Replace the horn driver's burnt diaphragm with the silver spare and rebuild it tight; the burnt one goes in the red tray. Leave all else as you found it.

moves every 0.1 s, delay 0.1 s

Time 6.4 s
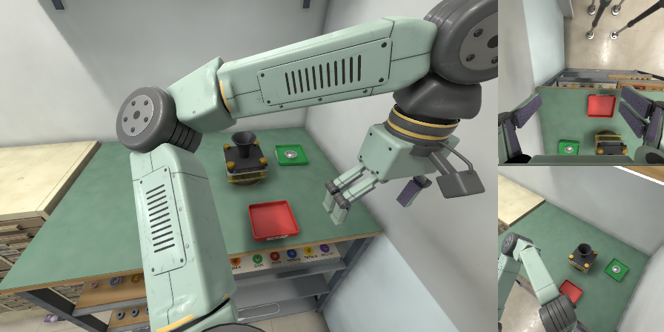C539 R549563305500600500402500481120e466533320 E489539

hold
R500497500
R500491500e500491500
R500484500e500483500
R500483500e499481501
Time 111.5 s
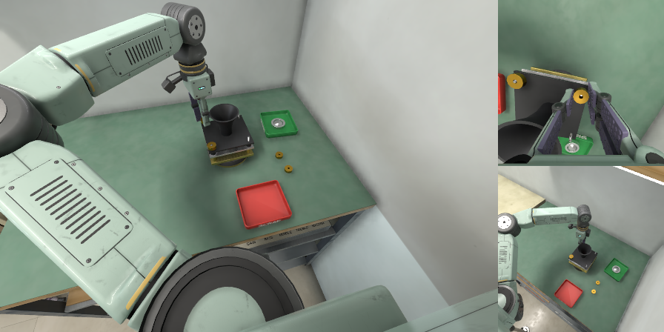C552 R465595377500600500451500587024e425538296 E485552

R500484500
R498476502
R493474502500503501500
R489475496500518500500
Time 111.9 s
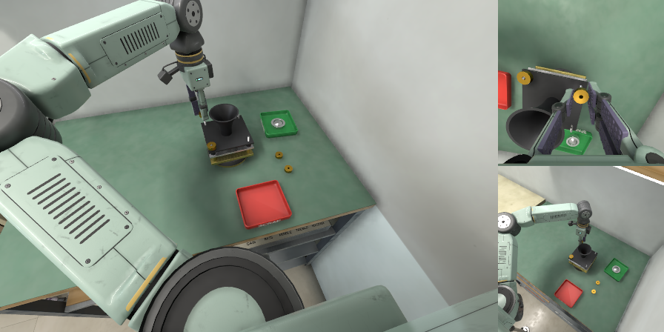C552 R464587378500600500452500588024e426535296 E485552

R485478488500534500500
R481493482500545500500
R478509479500550500500
R477520478499551500500e477527479
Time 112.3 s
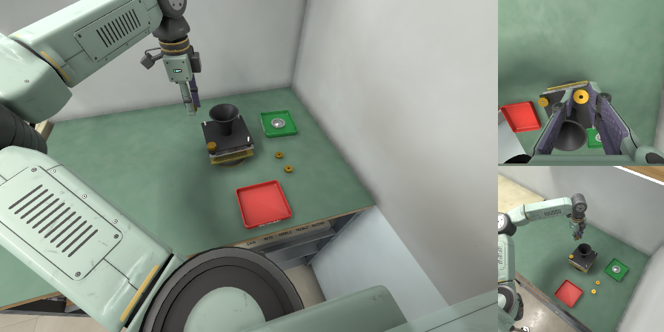C552 R456583371500600500509500600024e421538289 E485552

R478523478499551500500
R480524479500551500500
R480526480500552500500
R481527482500552500500
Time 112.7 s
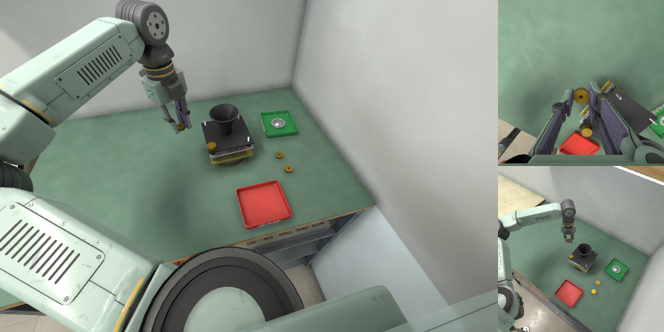C552 R447594362500600500574500567024e412550280 E485552

R483529484500552501500e490514480
R487532486500551501500e492510481
R489534488500552500500e492519485
R493534493500548500500
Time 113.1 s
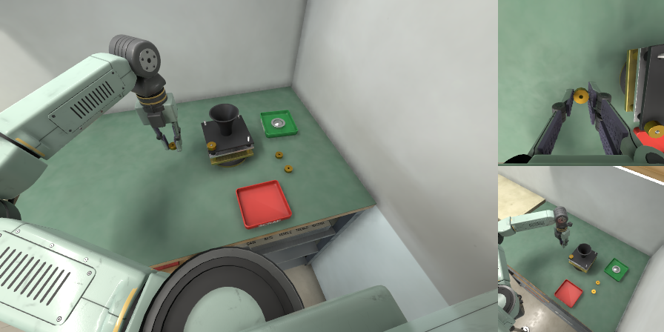C552 R441607356500600500600500499024e408557273 E485552

R496532496500543500500
R499527498500527500500
R499522499
R500516500500502500500
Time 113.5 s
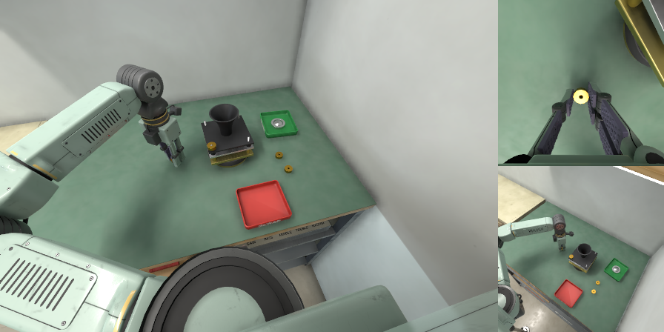C552 R440619355500600500592500460024e407565271 E485552

R500510500500500500514
R500504500
hold
hold
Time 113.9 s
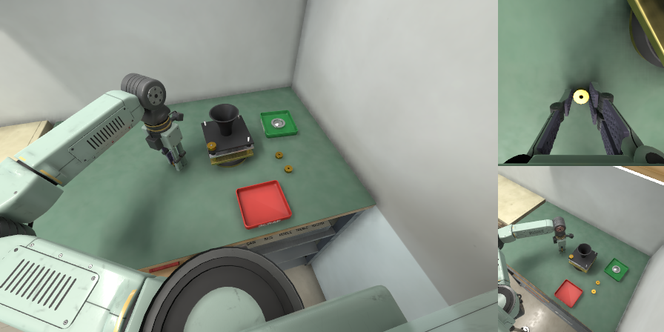C552 R440621355500600500592500460036e407566271 E485552

hold
hold
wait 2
R500491500
R501482500500503500495
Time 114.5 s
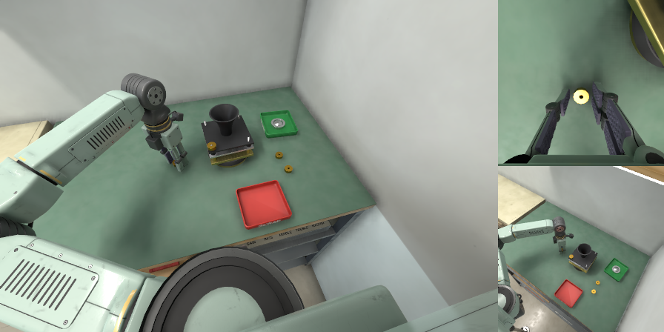C552 R440620355500600500592500460038e407565271 E485552

R503472500500519500500
R506466500500537500500
R509464499500549500500
R513465498500554500500e505476504
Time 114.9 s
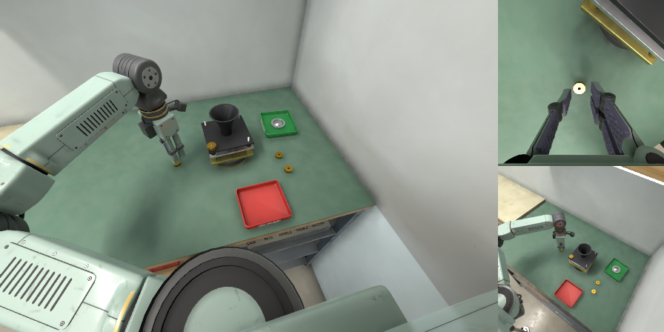C552 R442609355500600500572500431033e407561272 E485552

R518466498500557500500e507472506
R520467498500557501500e508470505
R522469498500557500500e507481508
R522470497499556500500e508481508
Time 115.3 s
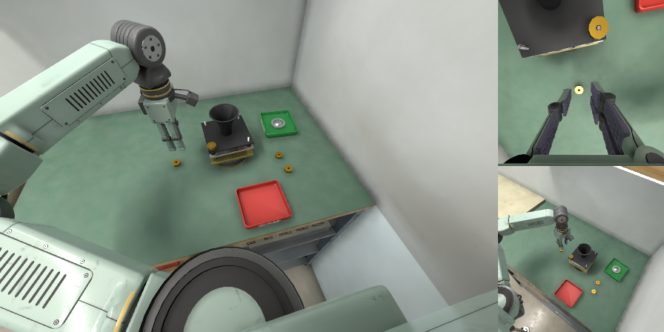C552 R450593354500600501490501400033e410549275 E485552

R523470497499557500500e508482509
R523470497500556500500e507489511
R524470497500557500500e508488511
R523472497499556500500e509486511
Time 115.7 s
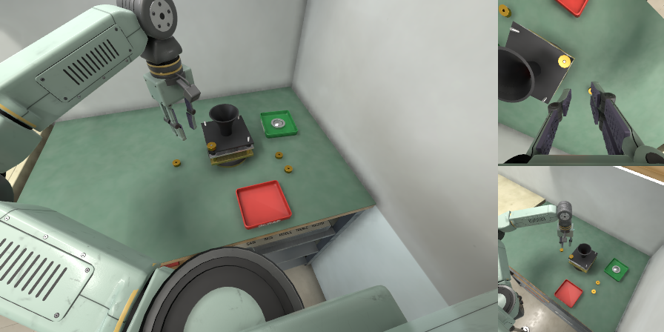C552 R460581353500600501421500439033e414543279 E485552

R525471497499557500500e510491517
R525475497499556500500e508498518
R523488498500553499500e507496512
R519501498500547500500e504500509
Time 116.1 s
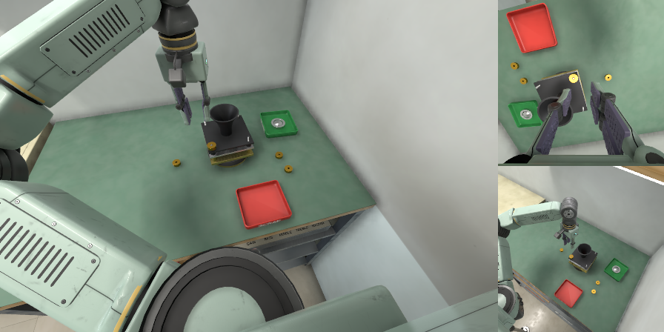C552 R470571351500600500401500514033e417540285 E485552

R512511498500529500500
R505515500
R500514500
R499509500500500500500
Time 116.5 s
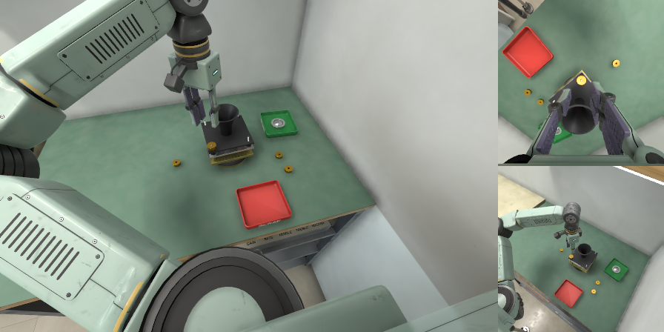C552 R473575351500600500408500539033e417542286 E485552

R499504500
hold
hold
hold
R500515499503499498500
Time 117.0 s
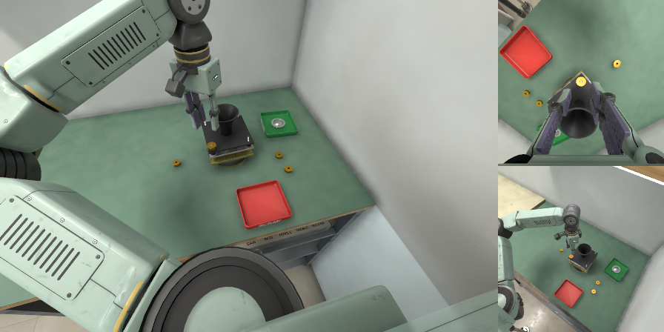C552 R473577351500600500408500539033e417544286 E485552

R500529499505498497500
R499535500505497497500
R499530500503497498500
R500525500500497500500
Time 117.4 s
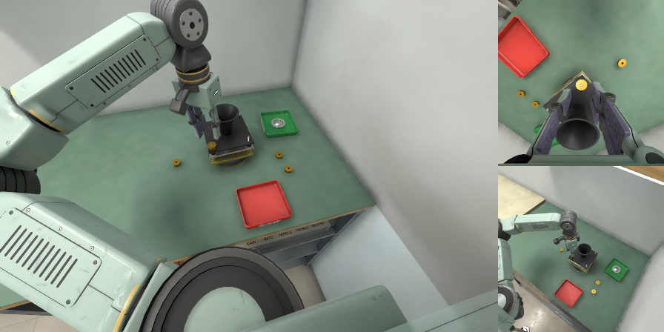C552 R473588351503600506407501536033e412552282 E485552

R500520500497497501500
R501515501496498502500
R500511500496500502482
R500506500497500502500
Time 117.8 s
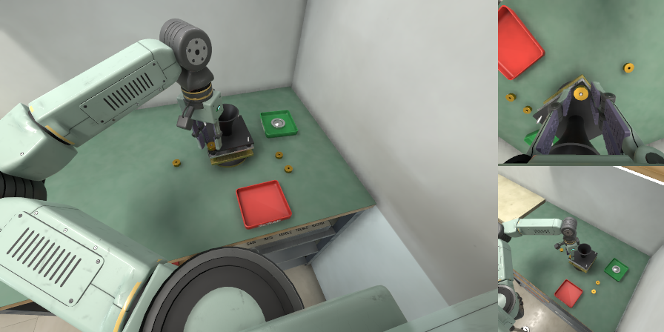C552 R473596351501600502406500533033e413554285 E485552

R500504500
hold
hold
hold
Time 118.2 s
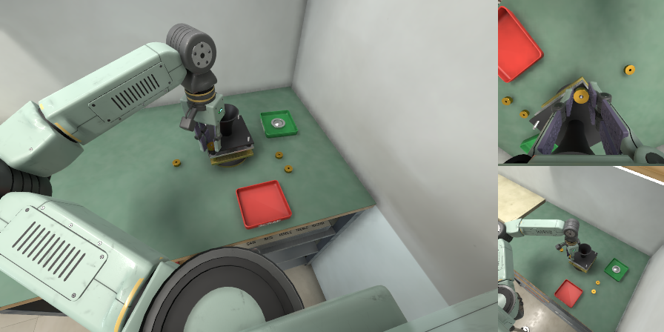C552 R473597351500600500406500533025e413554285 E485552

hold
R500501500500478500500
R501501500500455500500e502483495
R501501500500444500500
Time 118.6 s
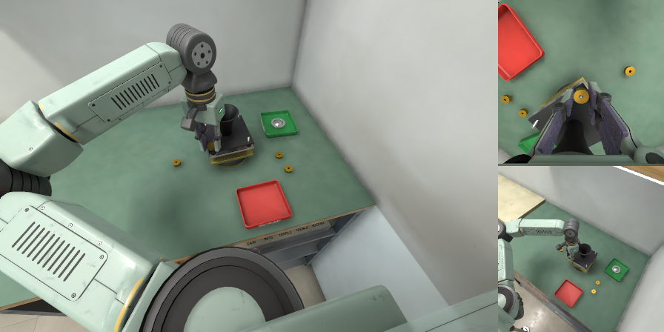C552 R473597351500600500401500513024e414551285 E485552

R500501501500443500500
R500501501500443500500
R500501501500442500500
R500501500500443500500e503488496
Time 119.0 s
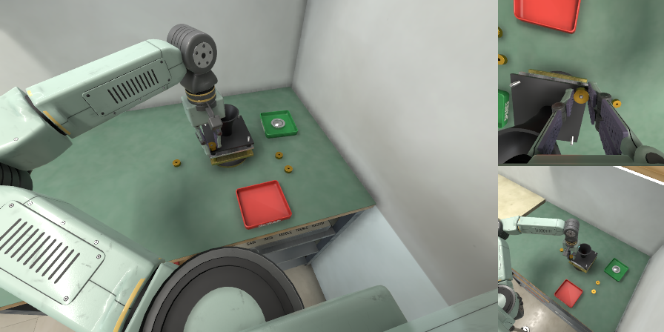C552 R473597351500600500422500437024e415543282 E485552

R500501500500442500500e502494498
R500501500500444500500e501496498
R499501500500443500500e500500499
R499501500500443500500e500499499
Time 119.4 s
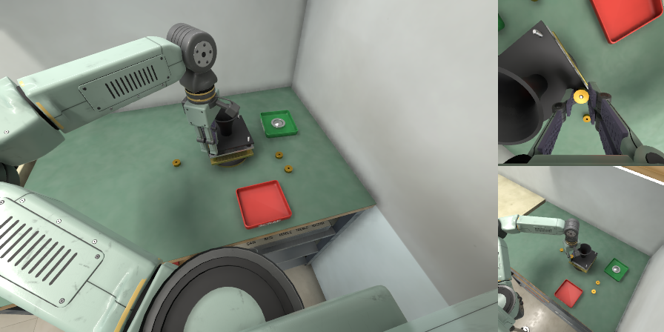C552 R473597351500600500492500400024e416541281 E485552

R499501500500442500500e498504500
R499501500500443500500e499502500
R500501499500443500500e499504501
R500501499500442500500
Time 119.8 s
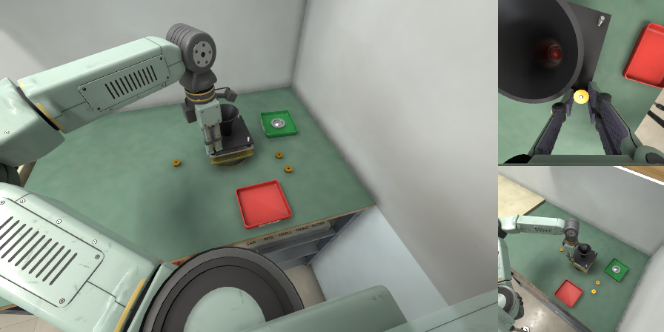C552 R473597351500600500568500427024e416541282 E485552

R500501499500443500500e499502500
R500501499500442500500e500500499
R500501499500442500500e498506501
R500501499500443500500e500499499
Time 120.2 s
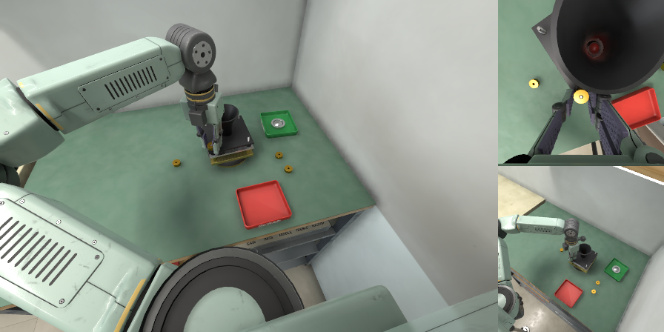C552 R473597351500600500600500500024e416541281 E485552

R500501499500443500500e500500500
R500501499500442500500e500499499
R501501499500443500500e499503501
R501501499500444500500e500501500
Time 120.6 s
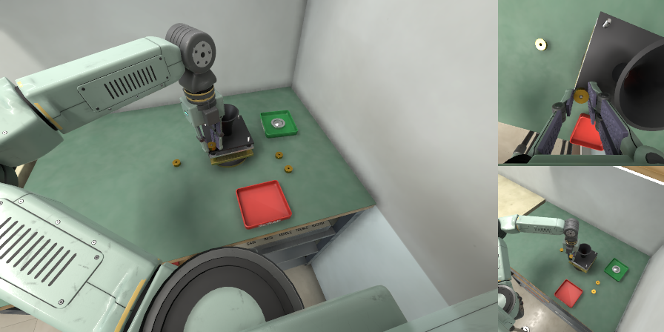C552 R473597351500600500569500573024e416541281 E485552

R501501499500442500500e499504501
R501501499500442500500e499502500
R501501499500447500500
R501501499500465500500
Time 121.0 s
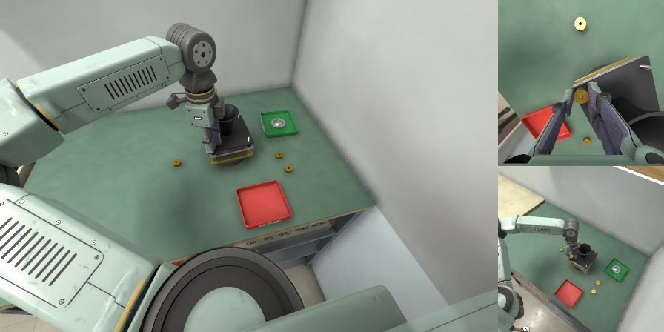C552 R473597351500600500494500600024e416540281 E485552

hold
hold
hold
R501501500500503500510
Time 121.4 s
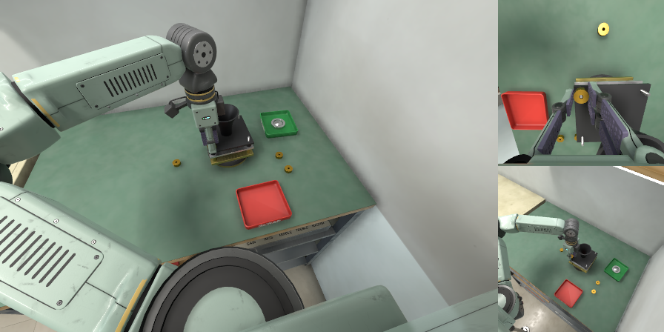C552 R473597351500600500473500596024e416538281 E485552

R501501500500508500507
R501501500501526499500
R500500500502545499500
R499500500502555500500e492525503
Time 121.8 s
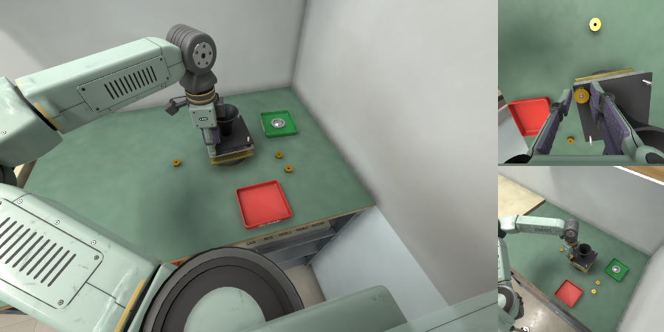C552 R473597351501600501507499600031e415543281 E485552

R499500500503557501500
R500500500503558500500
R500500500503556501500
R500500500502557502500
